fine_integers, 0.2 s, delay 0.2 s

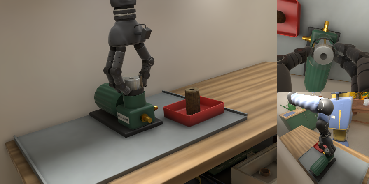R 789 78 146, 0 1 -100, 22 97 1, 50, tips 0 -37 176, 15 36 178, -15 35 178. Base. Camera 284 685 350, 60 -75 -28, -80 -60 -11
78851,7762,14635,3516,31176,111,4960,0,-3688,17614,1517,3561,17799,-1517,3482,17800,0,0,0

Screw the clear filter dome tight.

78803,7788,14629,9248,29978,36,3482,0,-1459,17039,1517,1848,17380,-1517,1764,17381,9,6,-1
